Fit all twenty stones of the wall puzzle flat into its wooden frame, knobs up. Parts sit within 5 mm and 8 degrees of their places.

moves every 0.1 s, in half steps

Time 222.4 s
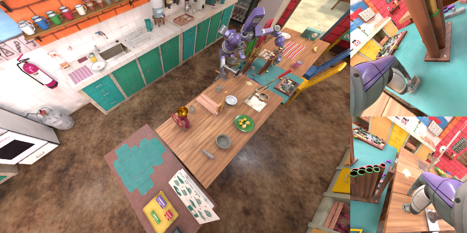C562 R712787611500600500537500407014t515526624i515568625m506544574r490540566e640710664 L875835652501600500506500600003t515465624i516439625m507455563r490457556e857756739

L500502500t499502500i499498500
Lt500502500i500498500
Lt500503500i500498500
Lt500503500m500500502r500501502
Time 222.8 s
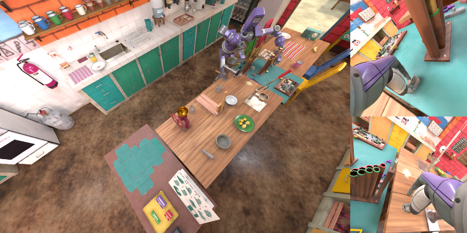C562 R712787611500600500537500407014t515526624i515568625m506544574r490540566e640710664 L875836652501600500506500600007t515468625i516437625m507455563r490457556e857756738

Lr500501505
Lm500501507r500501505
Lm500501504r500501506
Lm500501507r500501505
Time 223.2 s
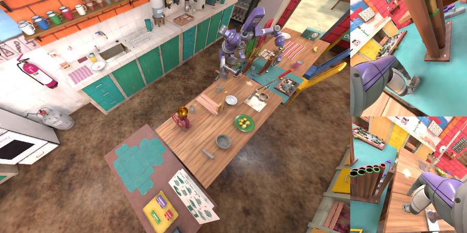C562 R712787611500600500537500407014t515526624i515568625m506544574r490540566e640710664 L875836652501600500506500600008t515470624i515436625m507456568r490459561e857756738

Lm500500505r500501504
L500496500m500500505
L499472501r500500501
L497446506500498500500t500503500i499497500r500500501
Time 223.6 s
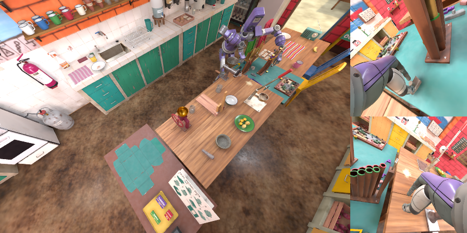C562 R712787610500600500537500407014t515526624i515568625m506544574r490540566e640710664 L875833652500600500506500600008t515470624i515436625m507457573r490460565e857755739

L488432536500490500500t500504500e483468553
L478428567501490501500
L467438584501514501500
L461450584500540500500i500499500
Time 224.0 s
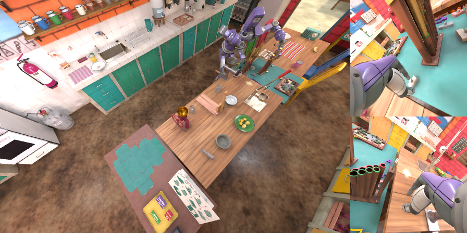C562 R712787611500600500537500407014t515526624i515568625m506544574r490540566e640710664 L870818666501600501510499600014t515474624i515433625m507457574r490460566e851747753

L464436579500546500500
L469414579500538503500
L474406588500524503500
L478410598501512501500
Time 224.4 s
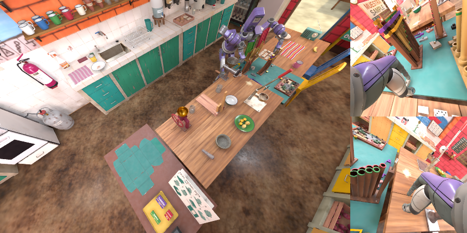C562 R712787610500600500537500407014t515526624i515568625m506544574r490540566e640710664 L863800684501600500532500595014t515474624i515433625m507457574r490460566e841744768

L478414604501508501500
L477414597500510503500
L472412567500530503500e471508530
L465414531501550501500e514524494
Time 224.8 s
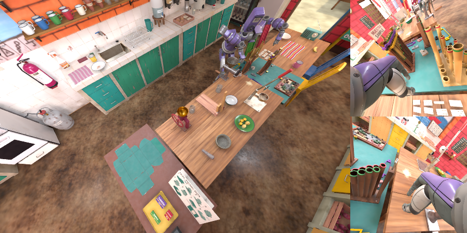C562 R712787611500600500537500407014t515526624i515568625m506544574r490540566e640710664 L858784700501600500541500591014t515474624i515433625m507457574r490460566e829742780

L456426497501562501500e543522466
L443434482501564501500
L415442488501558501500
L392450500500546503500
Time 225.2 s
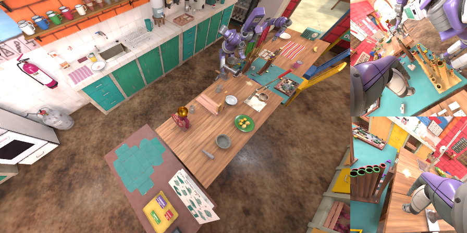C562 R713787610500600500537500407014t515526624i515568625m506544574r490540566e640710664 L845770698501600500576499565014t515474624i515433625m507457574r490460566e837745774

L381454494499536501500
L378456477500532503500
L393460445501534501500
L413466420500532503500
